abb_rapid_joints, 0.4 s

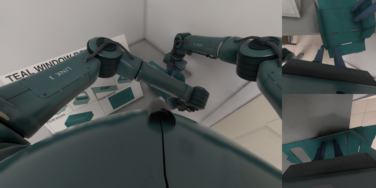R joints 82 7 -117 40 -65 69 69, 576 -98 815, -11 9 -99, -65 -76 0, 26. L joints 77 -14 -113 81 -125 86 133, 403 -102 827, 45 19 -87, 47 -88 5, 30. Torso joints 416. Base. Head 7 57. Camera 96 9 1330, 54 7 -84, 12 -99 0
T_ROB_R: MoveAbsJ [81.6,6.6,-116.8,40.2,-65.3,68.8,69.1], vmax, fine, tool0;
T_ROB_R: g_MoveTo 25.7;
T_ROB_L: MoveAbsJ [77.1,-13.9,-112.5,81.3,-124.6,86.4,133.4], vmax, fine, tool0;
T_ROB_L: g_MoveTo 30.2;
Set_torso [415.7];
Set_base [0.0,0.0,0.0];
Set_head [7.0,57.0];

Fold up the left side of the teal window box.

T_ROB_R: MoveAbsJ [80.2,5.8,-116.8,38.2,-65.1,68.7,68.0], vmax, fine, tool0;
T_ROB_R: g_MoveTo 26.0;
T_ROB_L: MoveAbsJ [78.3,-10.6,-111.4,77.9,-123.8,78.2,120.6], vmax, fine, tool0;
T_ROB_L: g_MoveTo 12.1;
